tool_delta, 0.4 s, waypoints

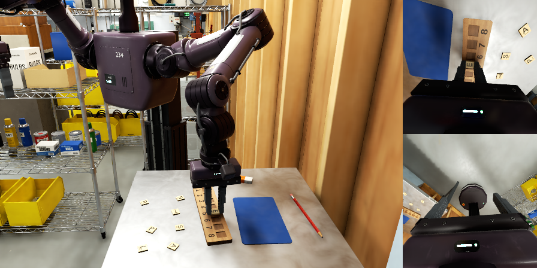R -529 171 767, 0 100 0, -82 0 58, 110. L 28 431 611, 0 100 0, -99 0 -16, 19. Camera 1361, 0 36 93, 100 1 0

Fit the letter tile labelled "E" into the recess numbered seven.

R500500501500500500500 L542501499500500500496
